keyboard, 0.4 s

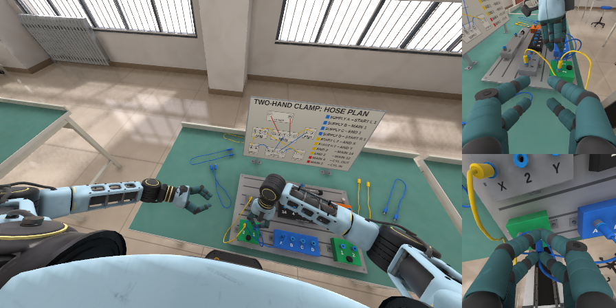R 109 668 152, -11 97 -23, 90 0 -43, 0, tips 19 -3 132, 19 8 134, -19 7 132, -19 -7 132. L -98 629 219, 91 42 -4, -5 0 -100, 22, tips 19 19 132, 19 -20 131, -19 -19 131, -19 19 131. Base. Camera 766, 0 81 59, 100 0 0

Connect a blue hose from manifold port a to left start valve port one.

R> r5 thumb 0 1 0 index 0 -1 0 middle 0 -1 0 L> x1
